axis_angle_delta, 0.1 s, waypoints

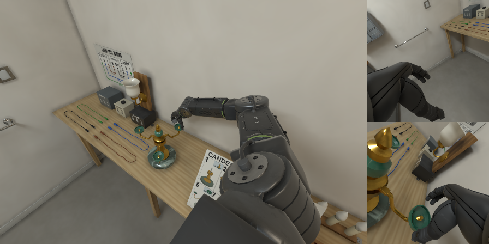R 521 -567 1004, -4 -9 -100, 96 -28 -1, 65, tips 12 0 104, 20 78 105, 5 78 105, -8 34 55, -18 33 48. L 403 300 1098, 0 -27 -96, -100 -1 0, 65, tips 13 -1 104, 20 -78 106, 5 -78 105, -8 -34 55, -18 -33 50. Base. Head -53 41. Camera 104 -68 1595, 45 -60 -66, -79 -61 0

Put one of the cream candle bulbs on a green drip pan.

right position: 0.1 0.4 4.2; rotation: 0.73 0.63 0.27 0.1; gripper: 6.6; thumb: 0.0 0.1 0.0; index: 0.0 -0.1 0.0; middle: 0.0 0.0 0.0; ring: 0.0 0.0 0.0; little: 0.0 0.0 0.1
left position: 0.0 0.0 0.0; rotation: -0.71 -0.55 0.44 0.9; gripper: 6.5; thumb: 0.0 0.0 0.0; index: 0.0 0.1 0.0; middle: 0.0 0.0 0.0; ring: 0.0 0.0 0.0; little: 0.0 0.0 0.0
base: 0.1 0.0 0.0
head: 0.5 0.1
